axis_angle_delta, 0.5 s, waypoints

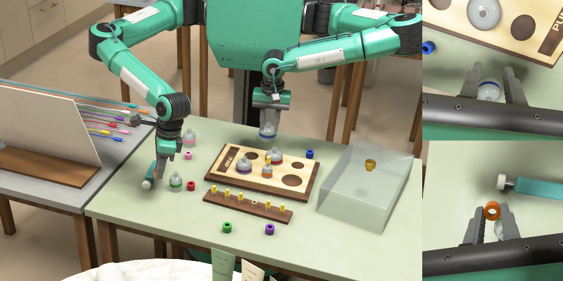R 700 -172 75, 7 -20 -98, -95 -32 0, 22. L 438 106 108, 1 0 -100, 2 -100 0, 32. Base. Camera 1887 216 959, -83 -17 -53, -21 98 1

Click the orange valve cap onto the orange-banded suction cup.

right position: -5.3 13.5 3.2; rotation: 0.01 0.00 1.00 28.1; gripper: 1.0
left position: -10.0 -1.1 -2.5; rotation: 0.01 0.36 0.93 0.5
base: 0.0 0.0 0.0
